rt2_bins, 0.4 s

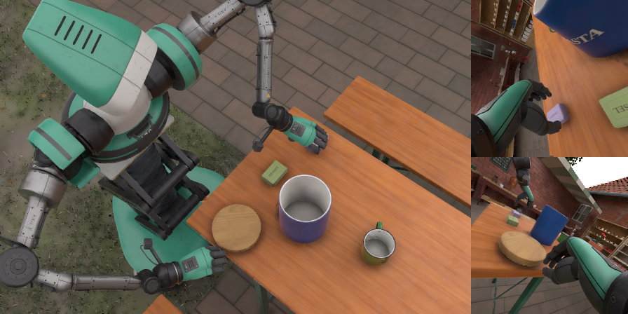R 467 -103 48, 14 53 -84, 44 73 53, 4, tips 15 37 124, 21 56 126, 4 56 125, -12 57 122, -28 59 109. L 455 340 83, -5 36 -93, -98 -18 -2, 59, tips 15 -13 125, 21 -87 126, 4 -88 125, -12 -93 122, -28 -94 107. Camera 901 -324 1446, -38 31 -87, 75 65 -9

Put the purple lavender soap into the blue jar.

0 128 128 128 128 128 128 244 128 128 128 128 128 128 128 128 128 128 128 128 128 128 128 131 147 126 141 132 125 55 128 127 127 128 128 128 128 128 128 128 128 128 128 128 128
